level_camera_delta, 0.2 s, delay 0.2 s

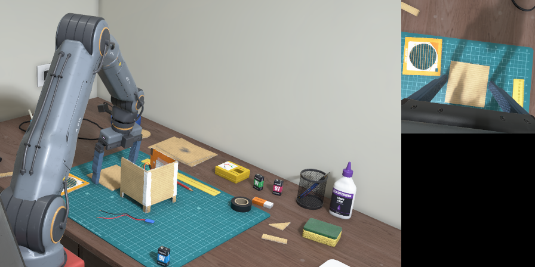R -197 920 1797, -14 98 14, 69 0 72, 128. Camera 937, 3 39 92, 100 -8 0

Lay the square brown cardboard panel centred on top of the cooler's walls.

R500502500500500500489
